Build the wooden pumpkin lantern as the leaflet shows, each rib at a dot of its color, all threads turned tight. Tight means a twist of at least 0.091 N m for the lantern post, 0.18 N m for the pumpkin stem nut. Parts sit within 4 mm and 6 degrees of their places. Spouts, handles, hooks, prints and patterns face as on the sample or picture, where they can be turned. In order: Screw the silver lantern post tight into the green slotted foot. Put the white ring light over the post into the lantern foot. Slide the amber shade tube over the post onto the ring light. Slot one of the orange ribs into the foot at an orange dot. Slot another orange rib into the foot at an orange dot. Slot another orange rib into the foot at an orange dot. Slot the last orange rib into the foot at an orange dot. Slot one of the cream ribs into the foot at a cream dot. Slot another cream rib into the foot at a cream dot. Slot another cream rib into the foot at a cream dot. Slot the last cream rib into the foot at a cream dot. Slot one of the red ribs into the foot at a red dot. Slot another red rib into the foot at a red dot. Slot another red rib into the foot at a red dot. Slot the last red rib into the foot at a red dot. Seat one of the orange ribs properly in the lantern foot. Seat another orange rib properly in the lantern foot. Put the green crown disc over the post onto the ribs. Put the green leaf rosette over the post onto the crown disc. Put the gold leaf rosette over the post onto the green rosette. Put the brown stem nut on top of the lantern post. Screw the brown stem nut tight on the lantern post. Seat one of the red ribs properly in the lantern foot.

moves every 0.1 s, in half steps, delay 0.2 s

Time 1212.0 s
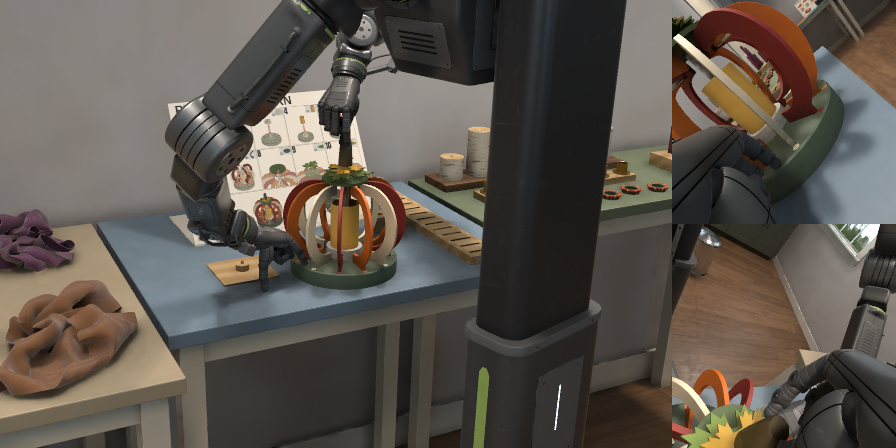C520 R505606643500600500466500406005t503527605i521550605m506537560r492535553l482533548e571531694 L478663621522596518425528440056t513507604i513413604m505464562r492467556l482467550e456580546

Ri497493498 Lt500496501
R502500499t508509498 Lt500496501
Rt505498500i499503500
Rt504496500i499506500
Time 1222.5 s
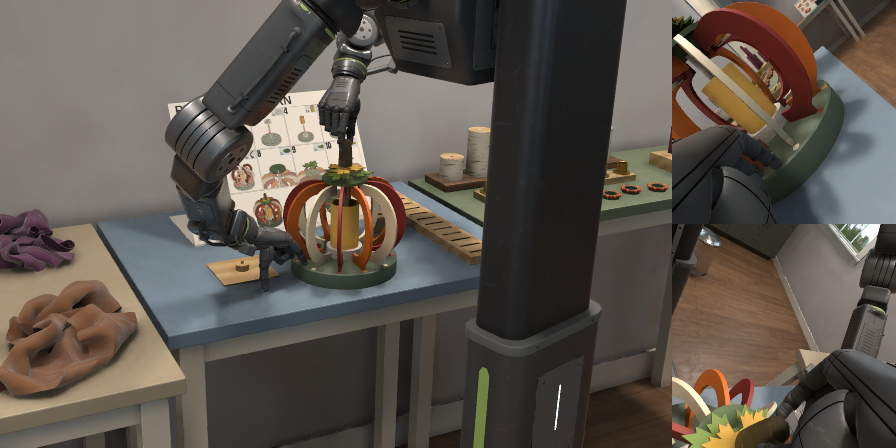C520 R505606643500600500466500406015t514520605i512558605m506537560r492535553l482533548e571531694 L478663621522596518425528440056t513507604i513414604m505464562r492467556l482467550e456580546

Rt489507500i510493500
Rt497508499i504492499
Rt504510499i497491498
Rt508510499i494490498 Lt500500499
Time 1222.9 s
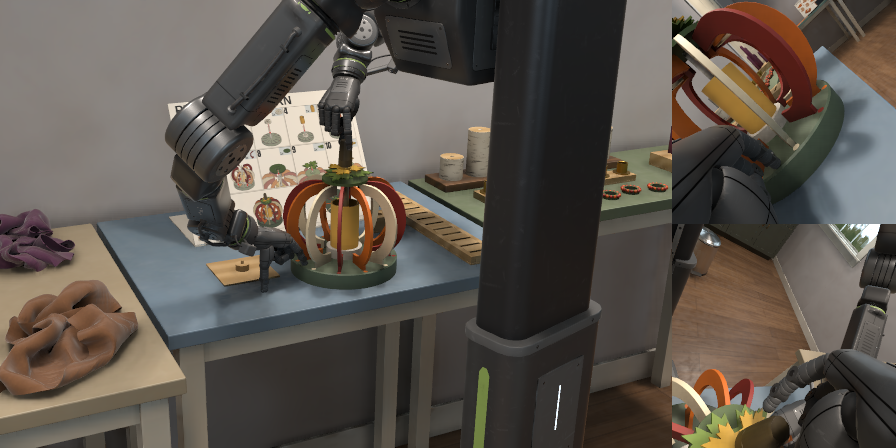C520 R505606643500600500466500406009t499524605i526553605m506537560r492535553l482533548e571531694 L478663621522596518425528440057t513508604i513414604m505464562r492467556l482467550e457580546

Rt508506500i495494499
Lt500499500
Rt509505499i496495497
R500502500i495495497 Lt500499501
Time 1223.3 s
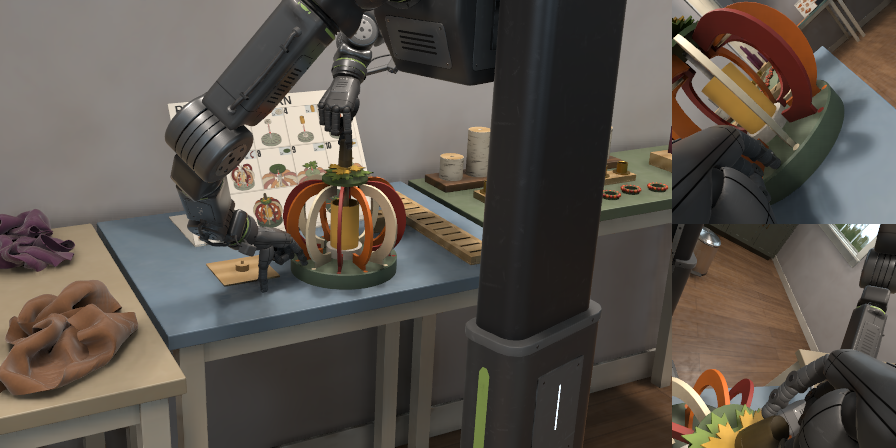C520 R505606643500600500466500406003t501528605i523549605m506537560r492535553l482533548e571531694 L478663621522596518425528440057t513508603i513413604m505464562r492467556l482467550e457580546

Rt510505498i494495497
Rt511506498
Rt511507498i495494498
Rt510508498i496493498
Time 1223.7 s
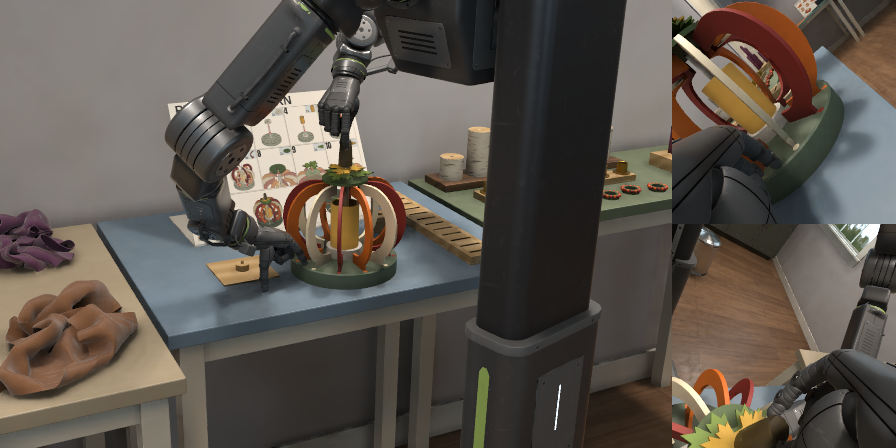C520 R505607643500600500466500406006t504526605i520551605m506537560r492535553l482533548e571531694 L478663621522596518425528440056t513507604i513414604m505464562r492467556l482467550e456580546

Rt509509498 Lt500499500
Rt505499500i498502500
Rt504496500i499505500
Rt503496500i499505500 Li500515503
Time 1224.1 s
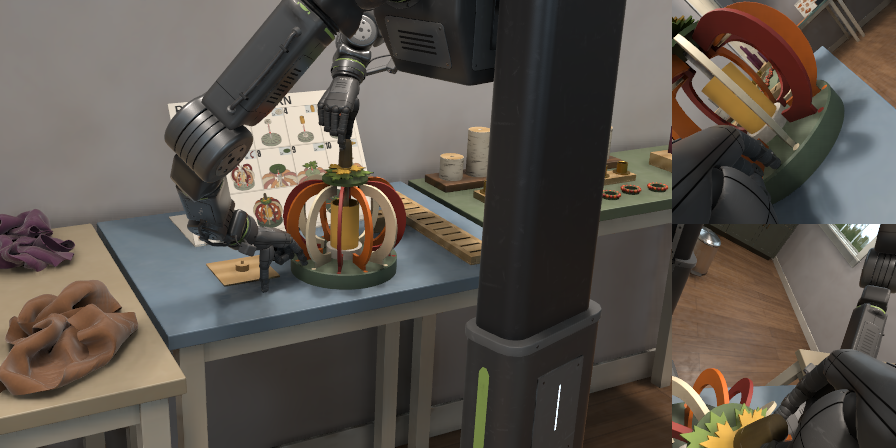C520 R505607643500600500466500406009t511524605i513553605m506537560r492535553l482533548e571531694 L478663621522596518425528440056t513507604i513413604m505464562r492467556l482467550e456580546

Rt498497500i502504500 Lt499498500
Rt491500500i508501500 Lt500498500
Rt487504500i513496500 Lt500498500i501515503
Rt487507500i513494500 Lt500497500
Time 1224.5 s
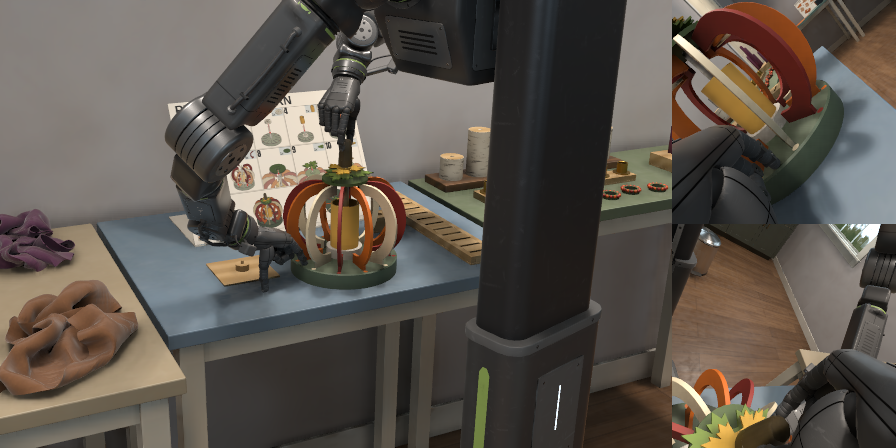C520 R505607643500600500466500406016t512519605i513558605m506537560r492535553l482533548e571531694 L478663621522596518425528440055t512506604i512413604m505464562r492467556l482467550e456580546

Rt493508500i506493500
Rt501509499i499492499
Rt507510499i494490498 Lt500503501
Rt509507500
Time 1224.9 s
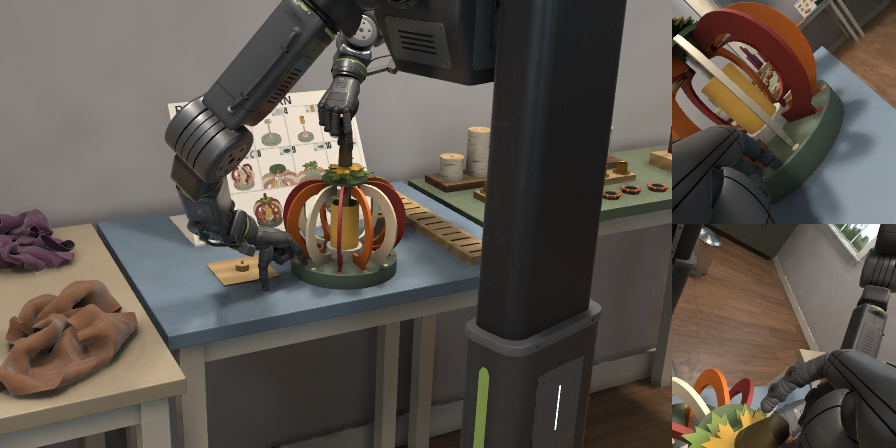C520 R505607643500600500466500406006t499526605i527552605m506537560r492535553l482533548e571531694 L478663621522596518425528440052t513503604i512413604m505464562r492467556l482467550e457580546

Rt508505500 Lt500503500
Ri496495498 Lt500503500
Rt508505499i495495498 L501514498t500503499
Rt509505498i494495497 Li502515503
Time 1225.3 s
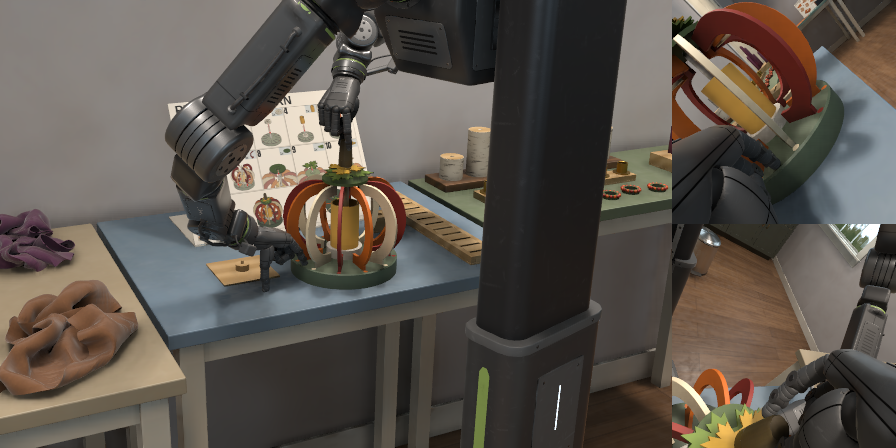C520 R505607643500600500466500406002t502528605i523549605m506537560r492535553l482533548e571531694 L478663621522596518425528440054t512505605i512414604m505464562r492467556l482467550e456580546

Rt510505498
Rt511507497i495494497 Lt500499501
Rt510508498i495493498
Rt509509498 Li501515503
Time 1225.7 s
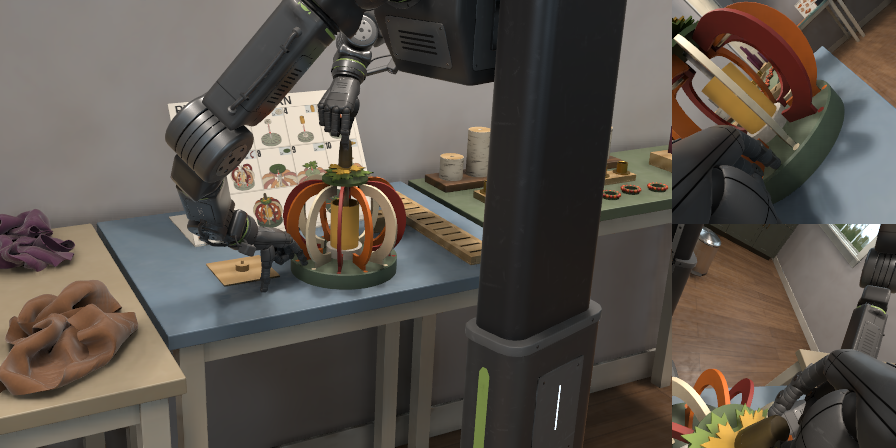C520 R505607643500600500466500406007t506525605i518552605m506537560r492535553l482533548e571531694 L478663621522596518425528440057t512508604i513413604m505464562r492467556l482467550e457580546

Rt505500500i497501500
Rt503498500i499503500
Rt503496500i500505500
Rt500497500
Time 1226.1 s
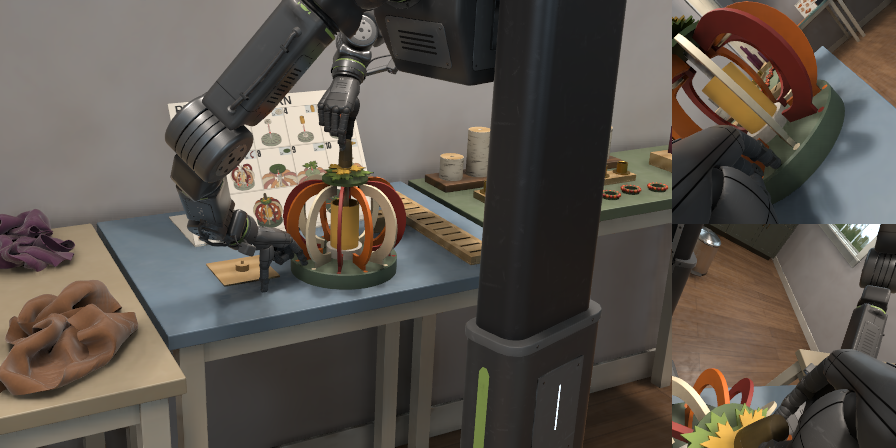C520 R505607643500600500466500406010t513523605i513554605m506537560r492535553l482533548e571531694 L478663621522596518425528440056t512507604i513413605m505464562r492467556l482467550e457580546

Rt494498500i506502500 Li500515503
Rt488502500i511498500
Rt485506500i513495500
Rt490507499i509493499
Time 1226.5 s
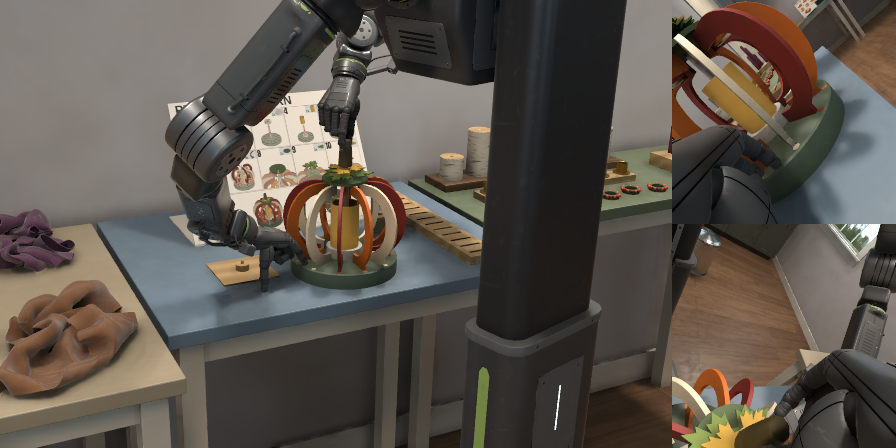C520 R505607643500600500466500406016t511519605i516557605m506537560r492535553l482533548e571531694 L478663621522596518425528440056t512507604i513413604m505464562r492467556l482467550e457580546

Rt498509499i502492499 Lt501499500
Rt505510499i496491498
Rt508510499i494491498
Rt508505500i495494499
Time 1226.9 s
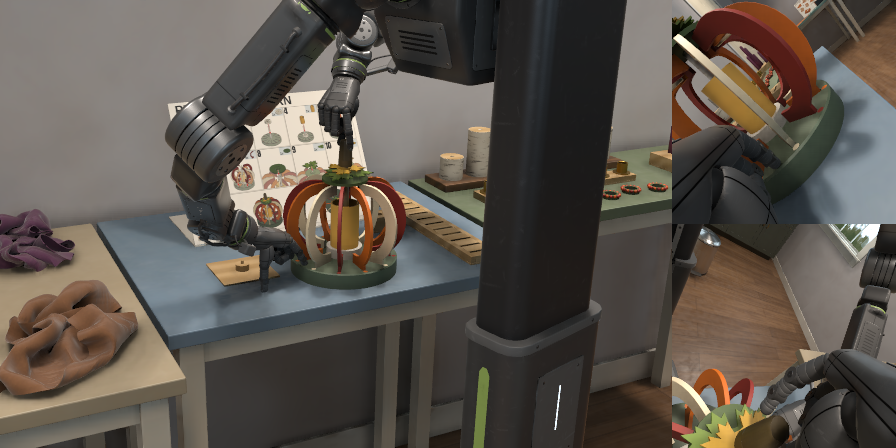C520 R505607643500600500466500406004t500527605i526549605m506537560r492535553l482533548e571531694 L478663621522596518425528440056t512507604i513413604m505464562r492467556l482467550e456580546

Ri496495498 Lt501498501
Rt509505499 Lt501498500
Rt509505499i495495498
Rt510505498i494495497
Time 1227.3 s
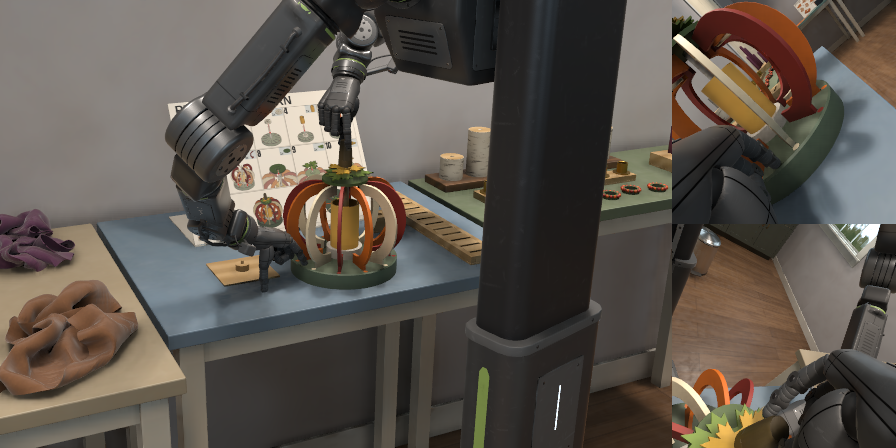C520 R505607643500600500466500406003t502528605i522549605m506537560r492535553l482533548e571531694 L478663621522596518425528440056t512507604i513413604m505464562r492467556l482467550e456580546

Rt511506498i494495497
Rt511507498i495494498 Lt501499500
Rt510509498 Lt501497501
Li501515503
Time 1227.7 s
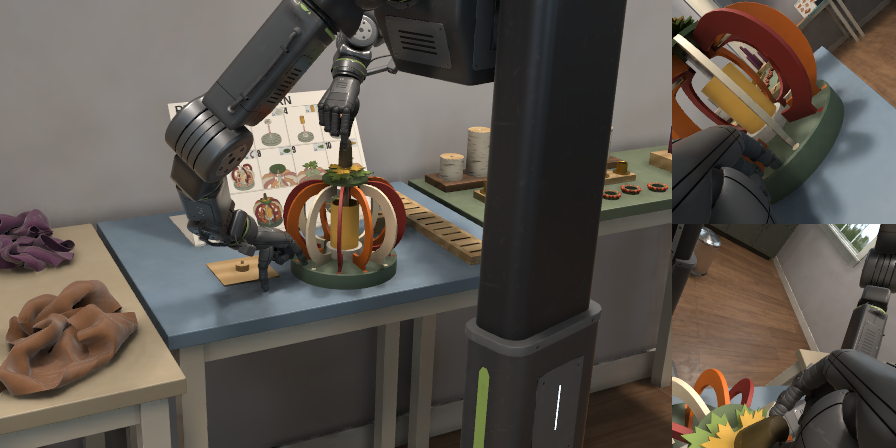C520 R505607643500600500466500406008t507524605i516552605m506537560r492535553l482533548e571531694 L478663621522596518425528440055t513506604i513413604m505464562r492467556l482467550e457580546

Rt505499500i499502500
Rt504496500i499505500 Lt500498500
Rt503496500i499505500
Rt497498500i503504500
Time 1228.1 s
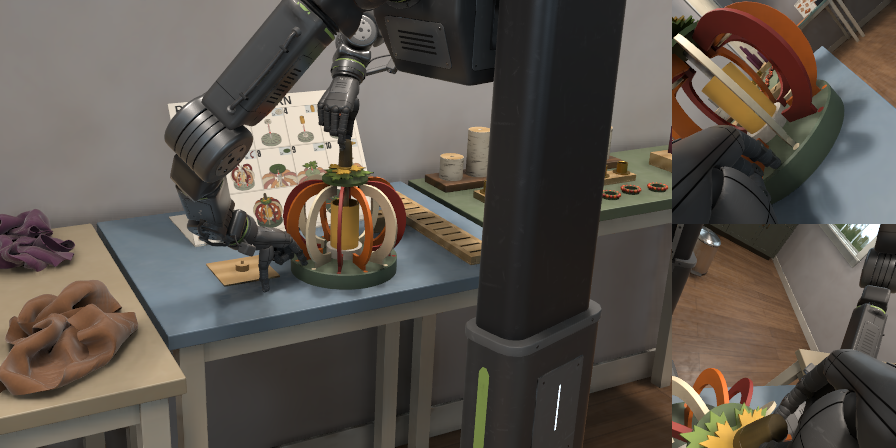C520 R505607643500600500466500406011t512522605i513554605m506537560r492535553l482533548e571531694 L478663621522596518425528440053t514504604i513413604m505464562r492467556l482467550e456580546

Rt490501500i509500500 Lt499502500
Rt485505500i513496500 Lt499503500
Rt487506500i511494500 Lt499504500
Rt495508499i505493499
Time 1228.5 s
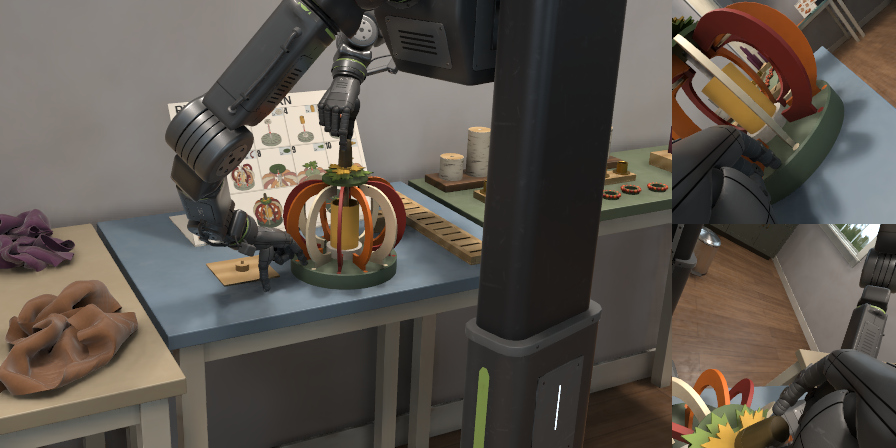C520 R505607643500600500466500406015t508520605i519557606m506537560r492535553l482533548e571531694 L478663621522596518425528440053t513504604i513413604m505464562r492467556l482467550e457580546

Rt503509499i498491498 Lt499503499
Rt507510499i494490498
Rt508506500
Lt500501500
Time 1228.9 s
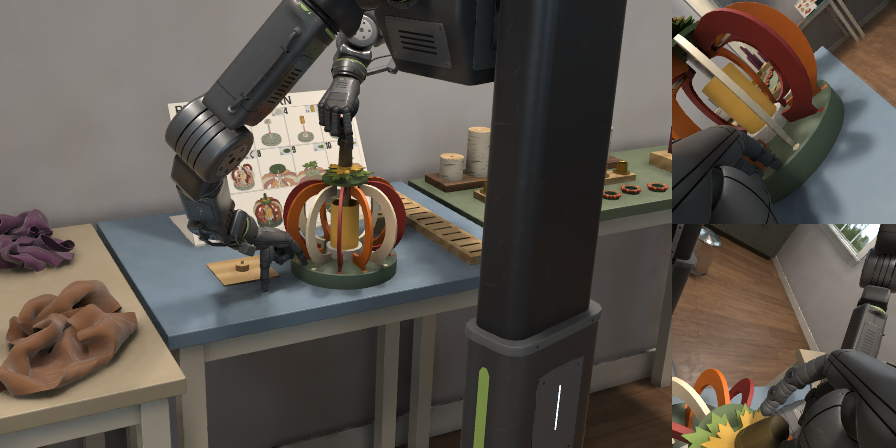C520 R505607643500600500466500406002t501528605i525549605m506537560r492535553l482533548e571531694 L478663621522596518425528440056t513507604i513414604m505464562r492467556l482467550e457580546

Rt508505500i496495498 Lt500501500
Rt509505499i495495498
Rt510505498i495495497
Rt510506498i494495497
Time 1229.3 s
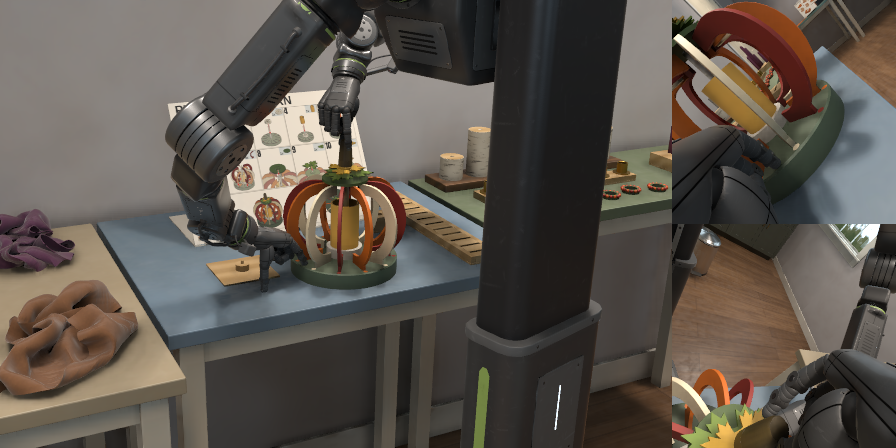C520 R505607643500600500466500406003t503528605i522549605m506537560r492535553l482533548e571531694 L478663621522596518425528440057t512508604i513414604m505464562r492467556l482467550e457580546

Rt510507497i494494497 Lt500499500
Rt509508498
Rt509509498
Rt504500500i498501500 Lt500498500
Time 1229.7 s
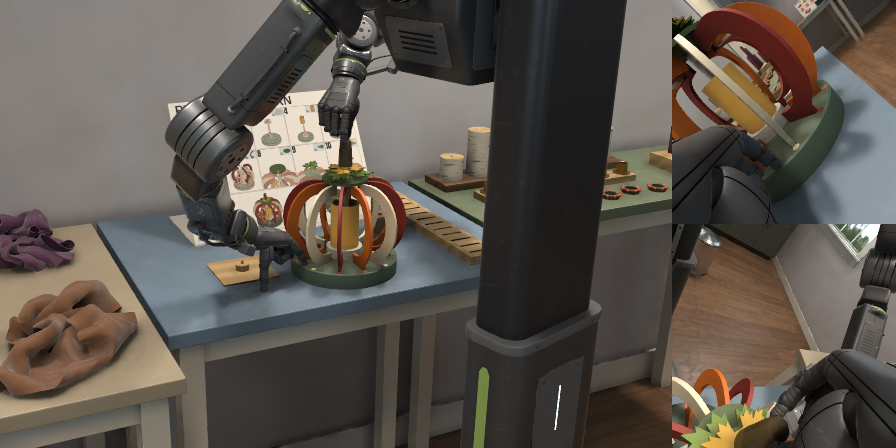C520 R505607643500600500466500406009t509524605i515552605m506537560r492535553l482533548e571531694 L478663621522596518425528440057t512508604i513414604m505464562r492467556l482467550e457580546

Rt504497499i499504500 Lt501497500
Rt503496499i499506500 Lt501496500
Rt499497500i501504500 Lt501496501
Rt492499500i507502500 Lt500500501
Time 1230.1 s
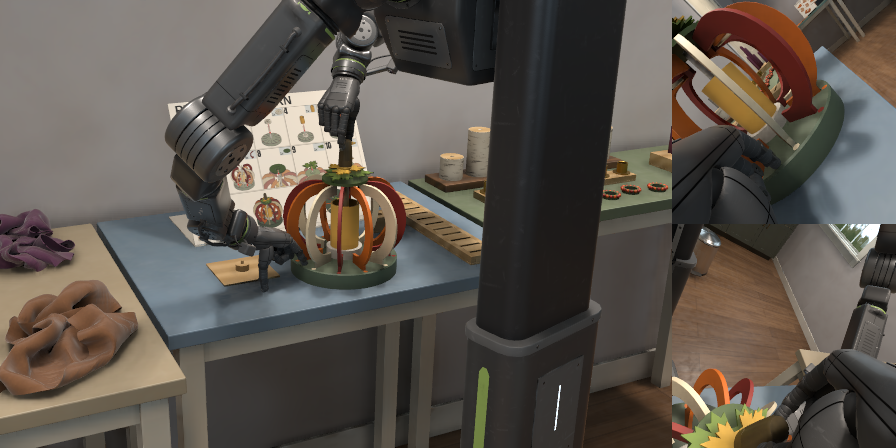C520 R505607643500600500466500406011t513522605i513554605m506537560r492535553l482533548e571531694 L478663621522596518425528440056t513507604i513413604m505464562r492467556l482467550e456580546

Rt486503500i512497500 Lt499502501
Rt486506500i513494500 Lt499503500
Rt492508500i508493500 Lt499504499
Rt500509500i501492499 Li500515503
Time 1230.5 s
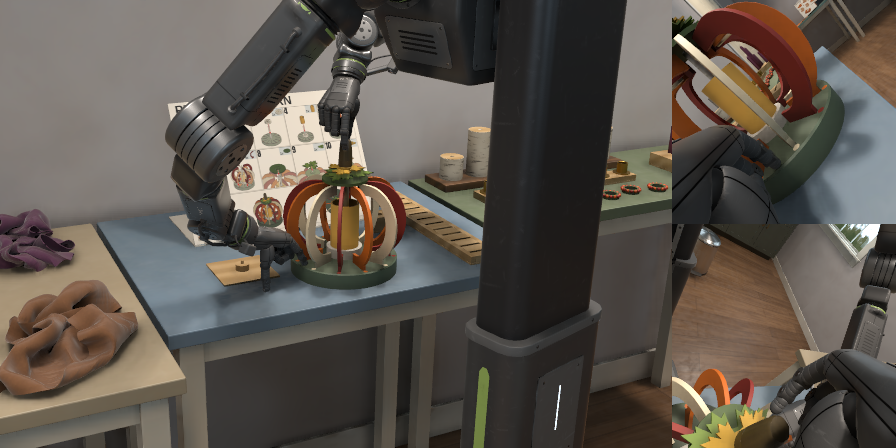C520 R505607643500600500466500406014t505521605i522556605m506537560r492535553l482533548e571531694 L478663621522596518425528440054t513505605i513414605m505464562r492467556l482467550e457580546

Rt506510499i495490498 Lt500501500
Rt508509499i494491498
Rt507505500i495494499
Rt508505500i496495498 Li501515503
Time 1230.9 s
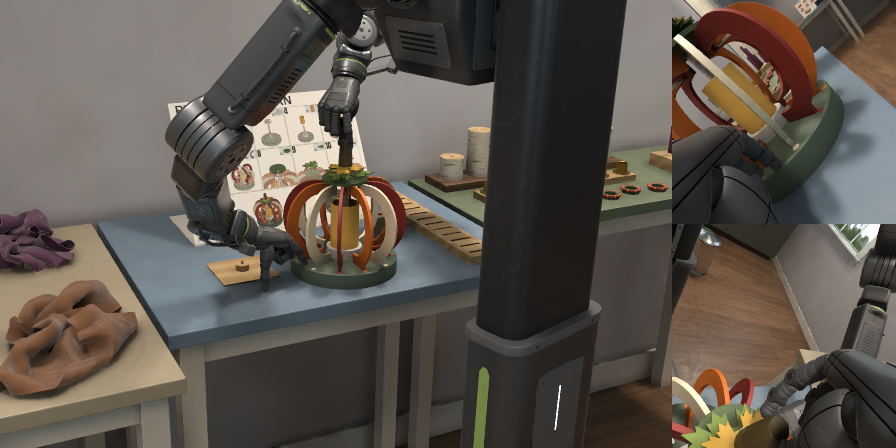C520 R505607643500600500466500406002t501528605i525548605m506537560r492535553l482533548e571531694 L478663621522596518425528440056t512507604i512413604m505464562r492467556l482467550e457580546

Rt508505499i495495497
Rt509505498i495496497
Rt510506498i494495497
Rt511507498i495495498
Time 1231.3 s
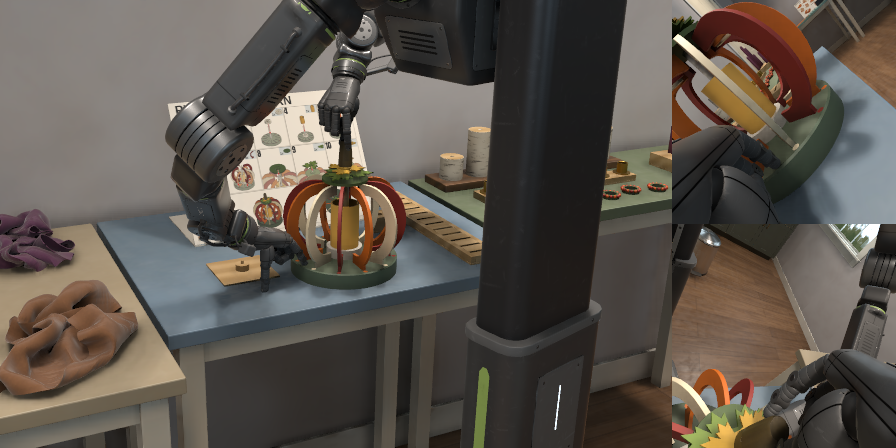C520 R505607643500600500466500406004t503527605i521550605m506537560r492535553l482533548e571531694 L478663621522596518425528440056t512507604i512413604m505464562r492467556l482467550e457580546

Rt510508498i495494498
Rt510509498 Lt501500500
hold
Rt505499499i499503500
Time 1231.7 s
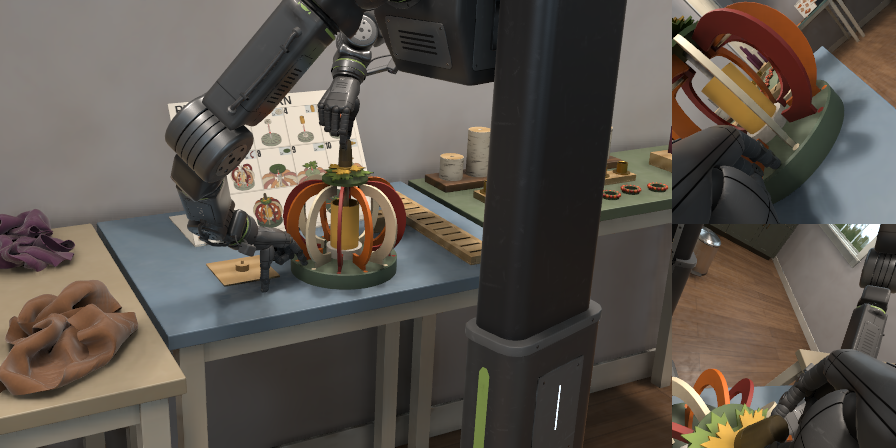C520 R505607643500600500466500406009t509523605i514552605m506537560r492535553l482533548e571531694 L478663621522596518425528440056t512507604i512413604m505464562r492467556l482467550e457580546

Rt503496499i499506500 Lt501499500
Rt500496500
Rt494497500i504503500
Rt488501500i510499500
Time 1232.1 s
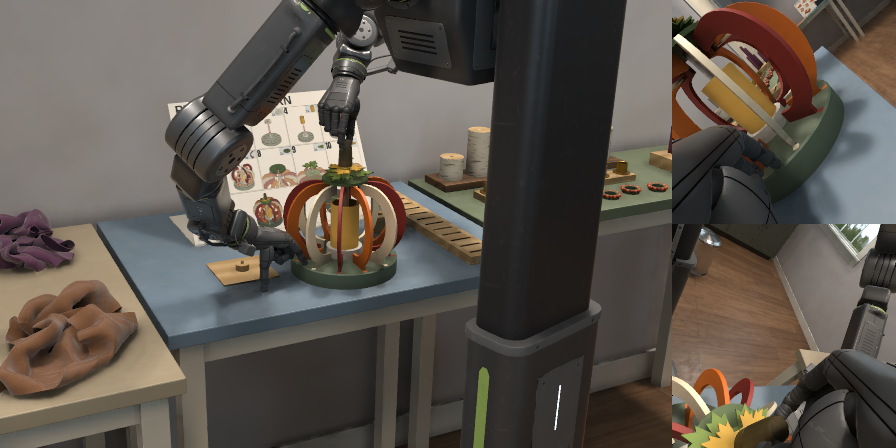C520 R505607643500600500466500406013t515521604i513556605m506537560r492535553l482533548e571531694 L478663621522596518425528440056t513507604i513413604m505464562r492467556l482467550e456580546

Rt486505500i514495500
Rt489508500i510493500
Rt497508500i504492500
Rt504510500i497491499 Lt500499500
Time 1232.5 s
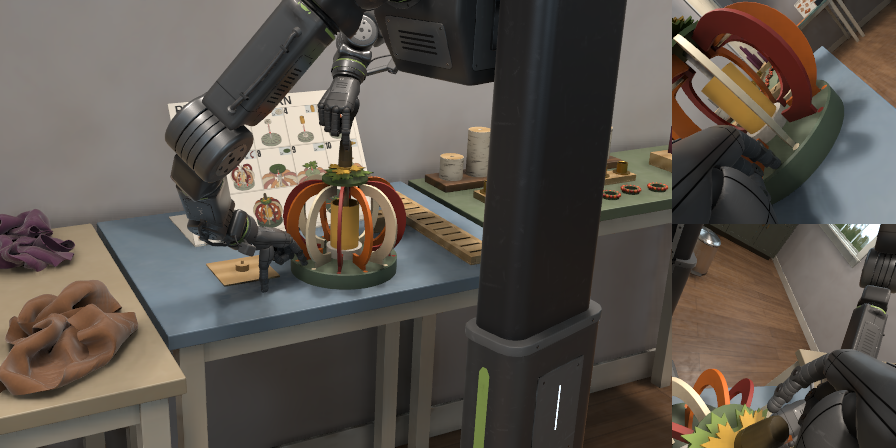C520 R505607643500600500466500406012t502522605i524555605m506537560r492535553l482533548e571531694 L478663621522596518425528440056t513507604i513413604m505464562r492467556l482467550e456580546

Rt508510499i494490498
Rt508506500i495493498
Ri496495498 Lt500498500
Rt507503499i496495497 Li501515503
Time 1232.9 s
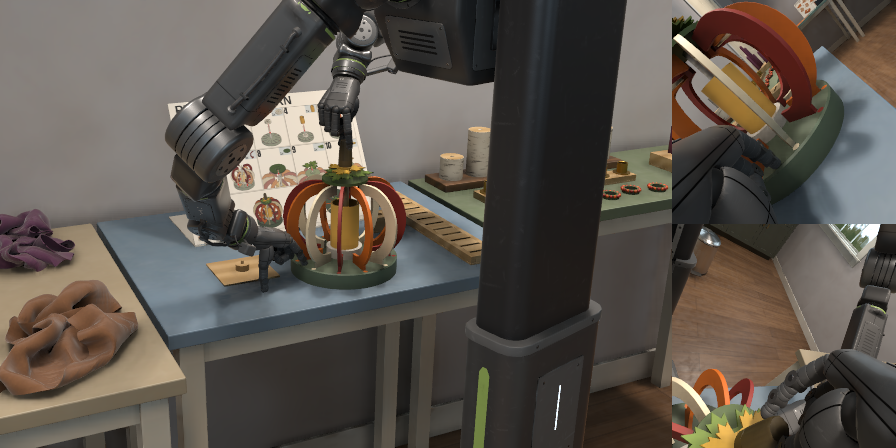C520 R505607643500600500466500406000t502530605i524548605m506537560r492535553l482533548e571531694 L478663621522596518425528440056t513507604i513413604m505464562r492467556l482467550e456580546

Rt508503499i495496498 Lt500497500
Rt510504498i495495497 Lt500497501
Rt510505498i494495497
Rt511506498i495494497
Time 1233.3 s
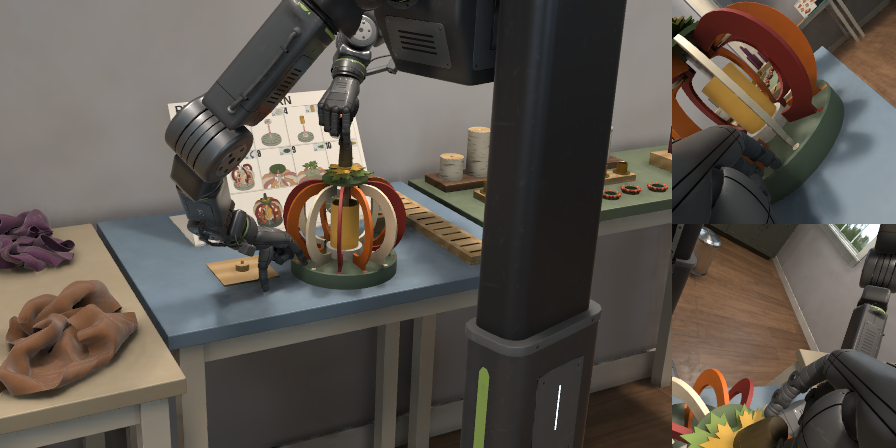C520 R505607643500600500466500406003t503528604i521550605m506537560r492535553l482533548e571531694 L478663621522596518425528440054t513505604i513413604m505464562r492467556l482467550e457580546

Ri496493498 Lt500498500
Rt509508498
R504500499t506499500i498502500
Rt505496500i499505500
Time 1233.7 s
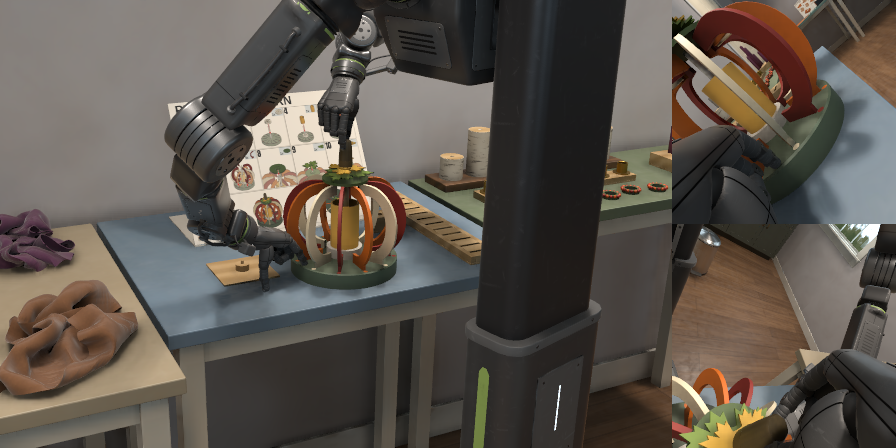C520 R505607643500600500466500406008t509524605i514552605m506537560r492535553l482533548e571531694 L478663621522596518425528440053t513504604i513413604m505464562r492467556l482467550e456580546

Rt504495500i499506500 Lt500501500
Rt499497500i502504500
Rt491500500i508501500 Lt500503500
Rt486504500i512496500 Lt500503500
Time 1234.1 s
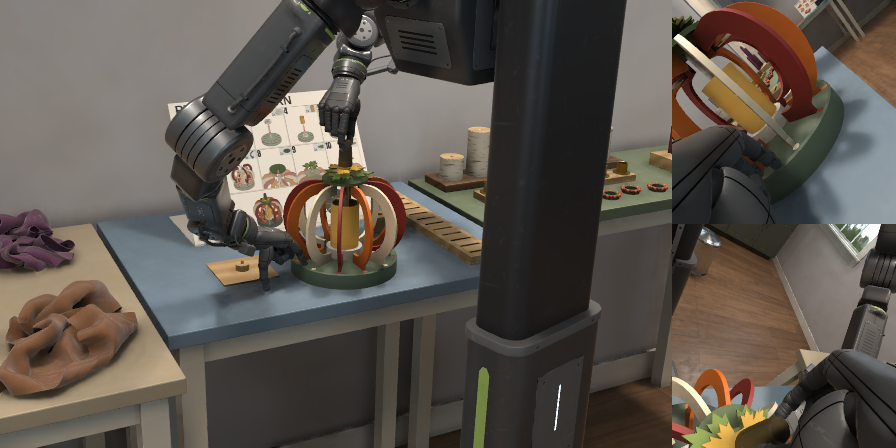C520 R506607643500600500466500406015t514520605i513557605m506537560r492535553l482533548e571531694 L478663621522596518425528440052t513503604i513413604m505464562r492467556l482467550e457580546

Rt486507500i512494500 Lt500504500
R500500500t493508500i506493500
Rt502509499i500492499 Lt500503499
Rt508510499i495490498
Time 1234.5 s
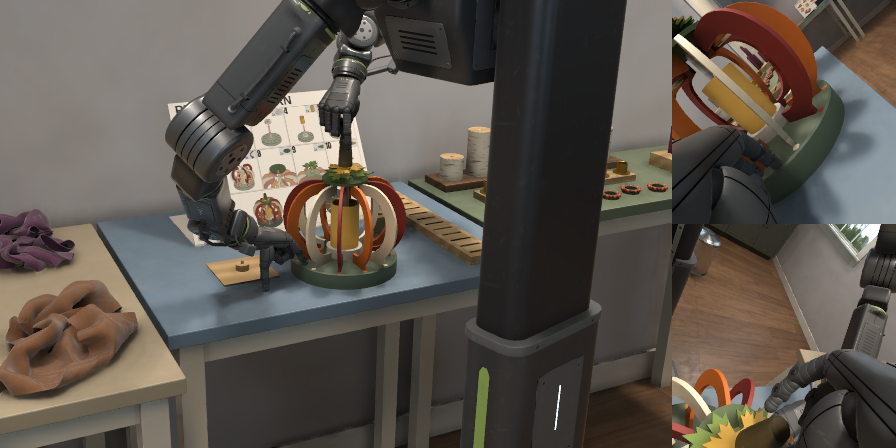C520 R506607643500600500466500406010t499523605i526554605m506537560r492535553l482533548e571531694 L478663621522596518425528440055t513506605i513414605m505464562r492467556l482467550e457580546

Rt509507499i495492498
Rt508505500
Ri496495498
Rt508505499i495495498
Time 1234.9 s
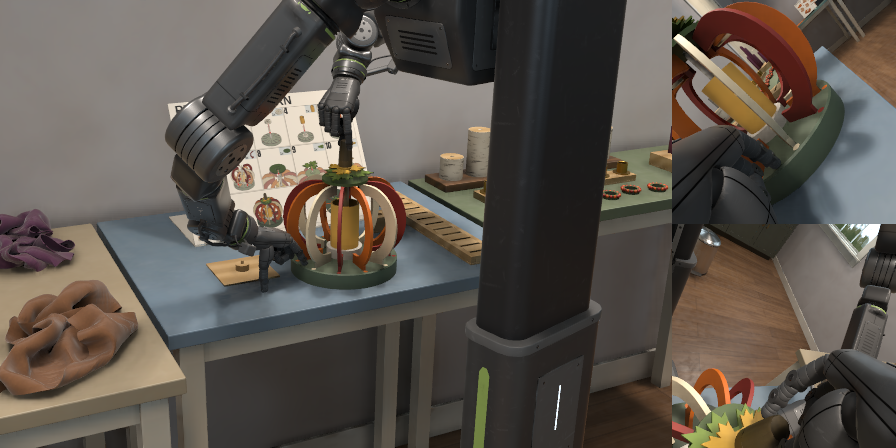C520 R505607643500600500466500406002t502529605i524548605m506537560r492535553l482533548e571531694 L478663621522596518425528440056t513508604i513414605m505464562r492467556l482467550e457580546

Rt509505499i494495498 Lt500500499
Rt510506498i494495497 Lt500499500
Rt511507498i495495498 Lt500497500
Rt511508498i496494498 Lt500499501
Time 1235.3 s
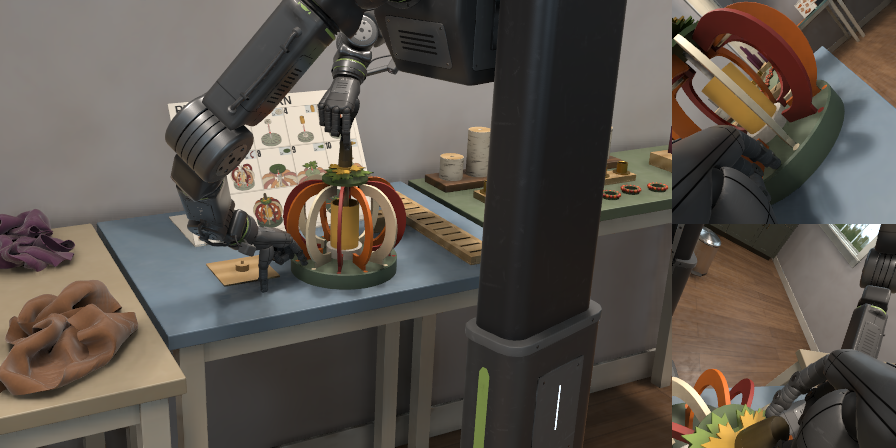C520 R505607643500600500466500406006t504526605i519550605m506537560r492535553l482533548e571531694 L478663621522596518425528440056t513508603i513414605m505464562r492467556l482467550e457580546

Lt500499501
Rt505500500i497501500
Rt504498500i498503500
Rt503496500i498505500 Lt499499500
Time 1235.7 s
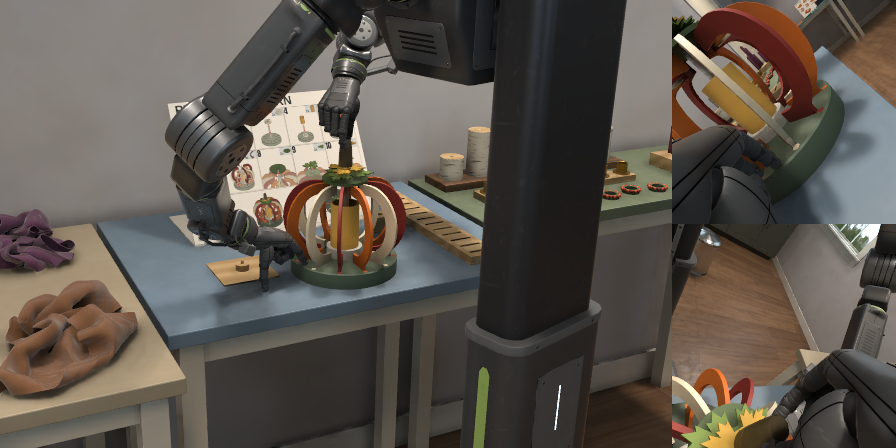C520 R505607643500600500466500406009t511523605i514553605m506537560r492535553l482533548e571531694 L478663621522596518425528440055t513506604i513414605m505464562r492467556l482467550e456580546

Rt500497499i500504499
Rt494498499i506502499
Rt487502500i511498500
Rt485506500i513495500 Lt500499500
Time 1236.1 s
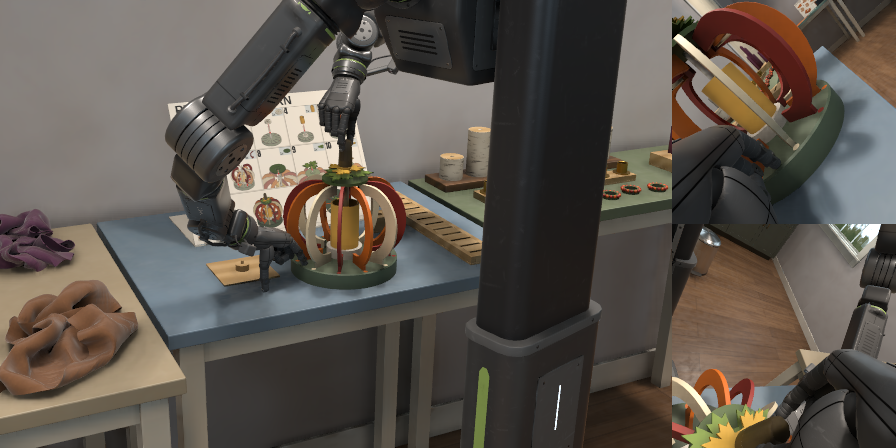C520 R505607643500600500466500406015t514520605i513557605m506537560r492535553l482533548e571531694 L478663621522596518425528440055t513506604i513414604m505464562r492467556l482467550e456580546

Rt490507500i509494500
Rt498509499i502492499 Lt500497500
Rt505510499i496491498
Rt508510499i494490498
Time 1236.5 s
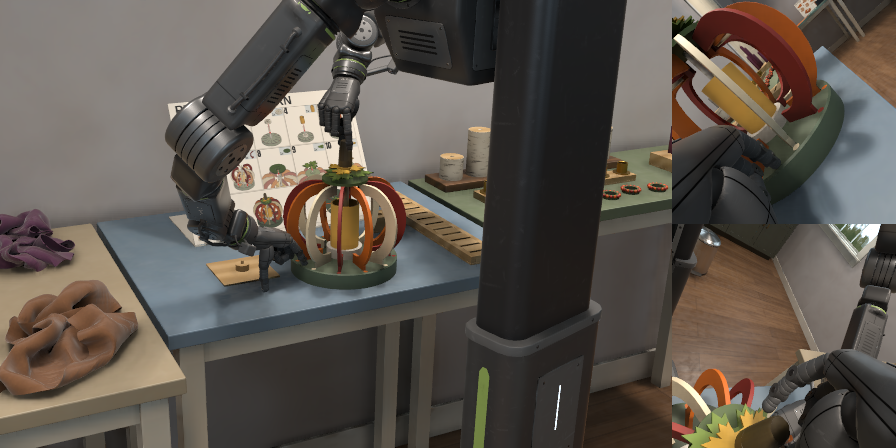C520 R505607643500600500466500406008t499525605i526552605m506537560r492535553l482533548e571531694 L478663621522596518425528440054t513506604i513413604m505464562r492467556l482467550e456580546

Rt508505500i496494499 Lt500501501
Rt508505500 Lt500503500
Rt509505499i496495498 Lt500504500i500515503
Rt510505499i495496498 Lt500504499
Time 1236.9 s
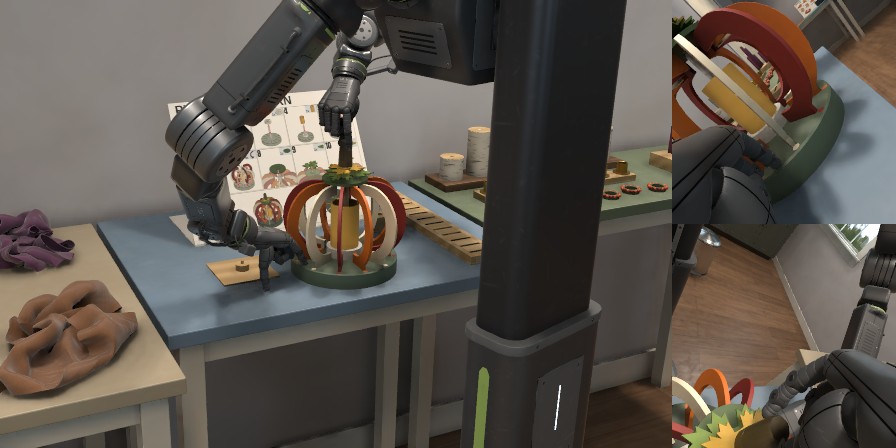C520 R505607643500600500466500406002t501528605i523548605m506537560r492535553l482533548e571531694 L478663621522596518425529440052t513503605i513414605m505464562r492467556l482467550e457580546

Rt510505498i494496497 Lt500504499
Rt511506498i494495497 Lt500503499
Rt511507498i495494498 Lt500503499i501515503
Ri496493498
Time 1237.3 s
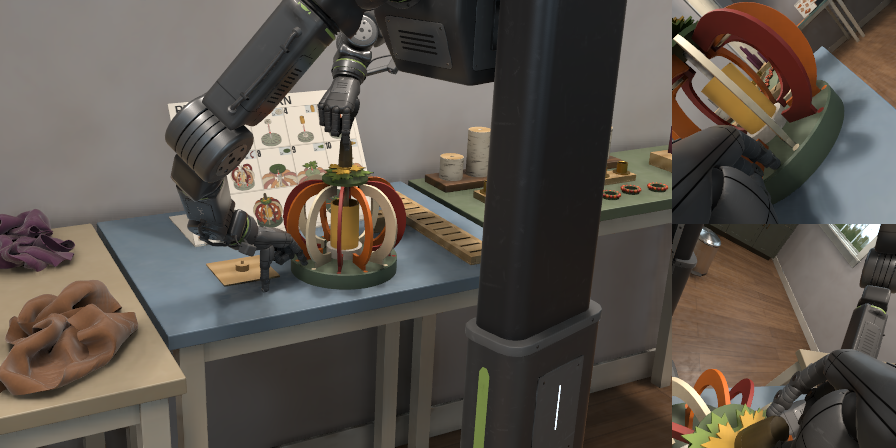C520 R505607643500600500466500406007t505525605i519551605m506537560r492535553l482533548e571531694 L478663621522596518425528440055t513506604i512414604m505464562r492467556l482467550e457580546

Rt508510498
Rt504499500i498502500
Rt503496500i499505500
Ri499505500
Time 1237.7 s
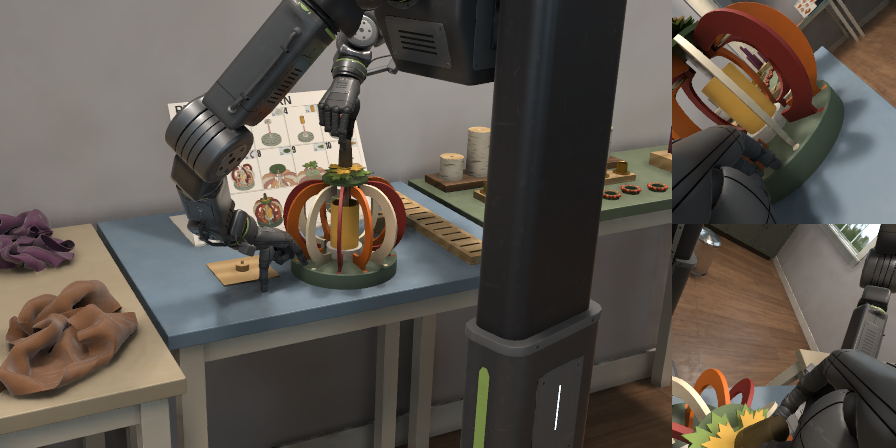C520 R505607643500600500466500406009t512523605i513553605m506537560r492535553l482533548e571531694 L478663621522596518425528440057t512508604i512414605m505464562r492467556l482467550e457580546

Rt496497500i503504500 Lt500500499
Rt490501500i509500500 Lt500499500
Rt486505500i513496500
Rt488507500i512494500 Lt501498500
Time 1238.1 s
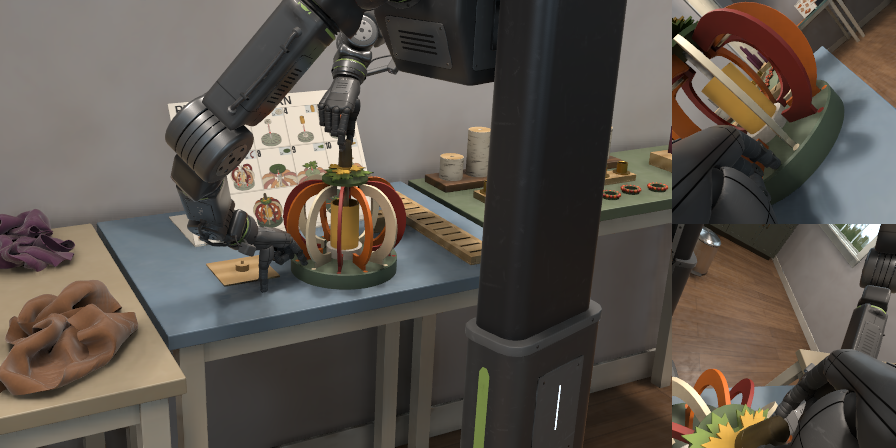C520 R505607643500600500466500406016t512519605i514558605m506537560r492535553l482533548e571531694 L478663621522596518425528440057t512508603i512413604m505464562r492467556l482467550e457580546

Rt495508499i505493499 Lt501496501i501515503
Rt502509499i498491498 Lt501495501
Rt507510499i494490498
Rt508506500
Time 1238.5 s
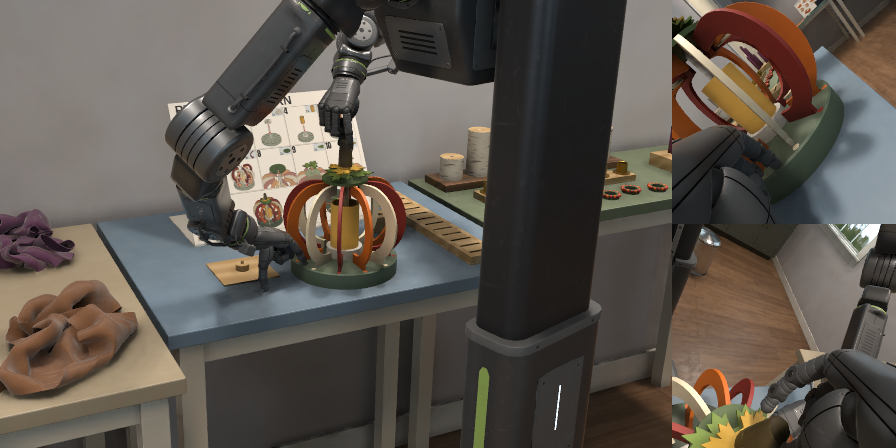C520 R505607643500600500466500406005t499527605i526551605m506537560r492535553l482533548e571531694 L478663621522596518425528440055t513506604i513413604m505464562r492467556l482467550e457580546

Rt507504500i496495499
Rt507504499
Rt509504499i496496498
Rt510504499i495496498
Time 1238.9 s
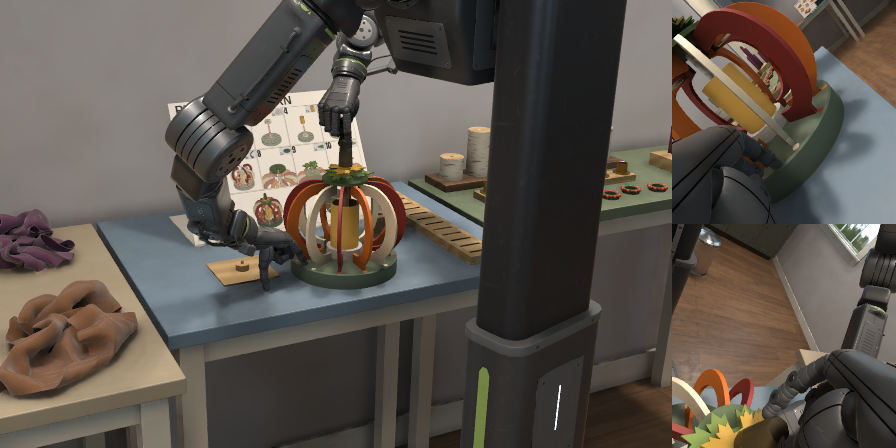C520 R505607643500600500466500406001t502529605i523548605m506537560r492535553l482533548e571531694 L478663621522596518425528440052t513503604i513413604m505464562r492467556l482467550e457580546

Rt511505498i494495497
Rt511506498i494494497
Rt511507498 Lt499500500
Rt510508498i498493498
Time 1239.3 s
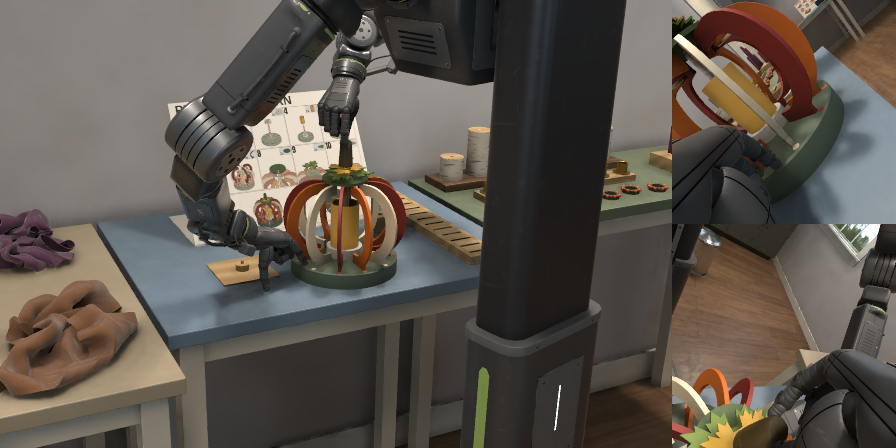C520 R505607643500600500466500406006t505526604i517552605m506537560r492535553l482533548e571531694 L478663621522596518425528440052t514503604i513413605m505464562r492467556l482467550e457580546

Rt506499500i498502500
Rt505497500i498504500
Rt505495500i499506500
Rt500497500i501504500
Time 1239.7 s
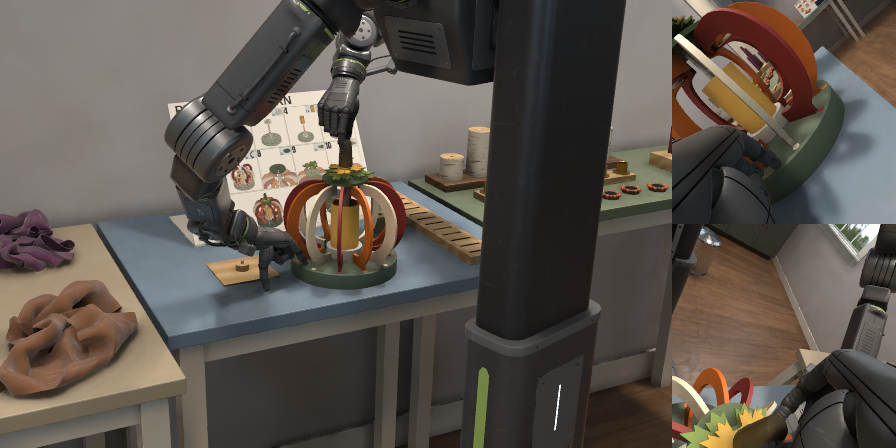C520 R505607643500600500466500406010t511523605i513554605m506537560r492535553l482533548e571531694 L478663621522596518425528440052t513503604i513413605m505464562r492467556l482467550e457580546

Rt493499500i507502500 Lt500501500
Rt487503500i512497500 Lt500503500
Rt486506500i513494500 Lt500504500
Rt492508500i508493500
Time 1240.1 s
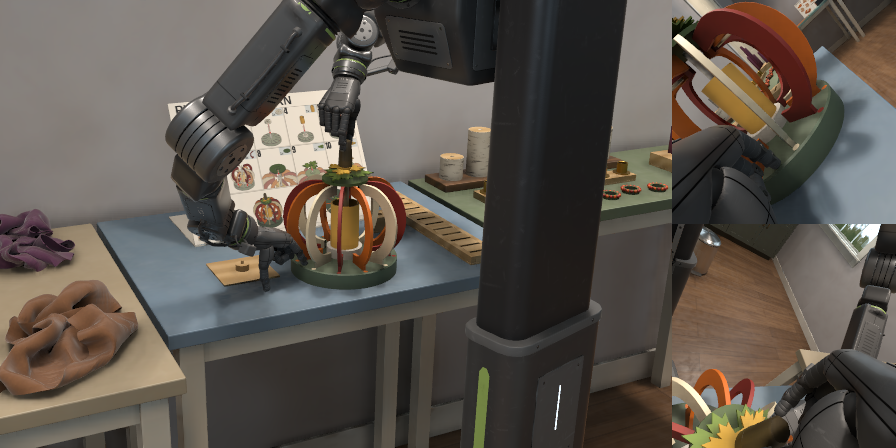C520 R505607643500600500466500406016t510519605i517558605m506537560r492535553l482533548e571531694 L478663621522596518425528440052t513503604i513413605m505464562r492467556l482467550e457580546

Rt499509500i500492499 Lt500504499
Rt506510499i495490498
Rt507510499i494490498
Rt508505499i496494498
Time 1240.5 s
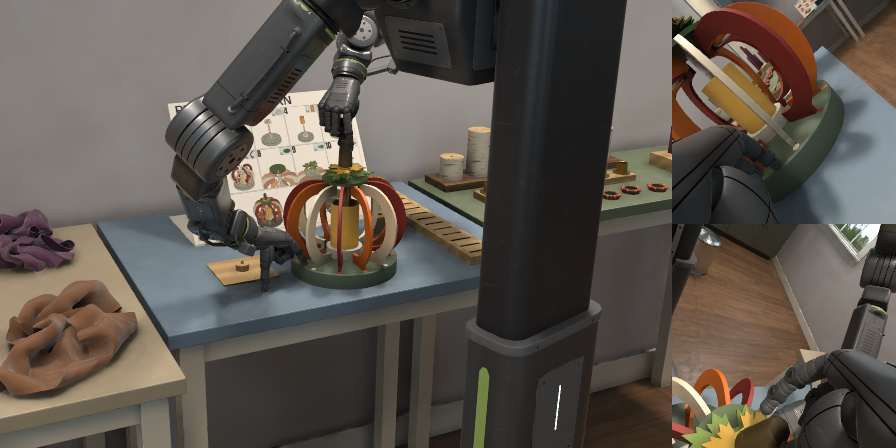C520 R505607643500600500466500406003t500527605i525549605m506537560r492535553l482533548e571531694 L478663621522596518425528440056t513507604i513414605m505464562r492467556l482467550e457580546

Ri496495498
Rt509504499i496496498
Rt509505499i495496498 Lt499500499
Rt510506498i495495497
